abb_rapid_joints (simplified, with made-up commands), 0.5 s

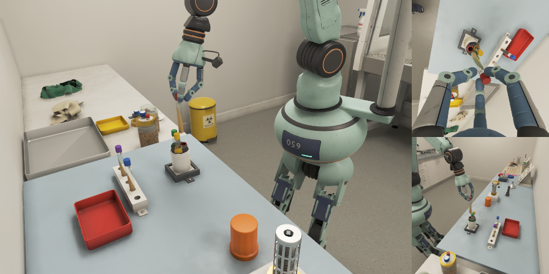R joints 26 5 111 10 39 -10, 442 -195 251, 31 -8 -95, 88 -36 32, 16, tips 0 -15 146, 14 9 147, -14 7 147. Torso joints 290. Base. Camera 1002 418 554, -64 -61 -47, -66 75 -5
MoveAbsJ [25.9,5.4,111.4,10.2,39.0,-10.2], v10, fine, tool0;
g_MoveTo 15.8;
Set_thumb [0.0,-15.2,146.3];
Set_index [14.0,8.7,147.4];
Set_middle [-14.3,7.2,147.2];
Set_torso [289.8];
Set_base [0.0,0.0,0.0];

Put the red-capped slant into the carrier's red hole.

MoveAbsJ [25.5,11.1,116.4,13.0,28.5,-13.3], v150, fine, tool0;
g_MoveTo 0.3;
Set_thumb [0.0,-15.1,146.3];
Set_index [2.3,7.4,142.4];
Set_middle [-2.6,6.6,142.4];
Set_base [-0.1,0.0,0.0];
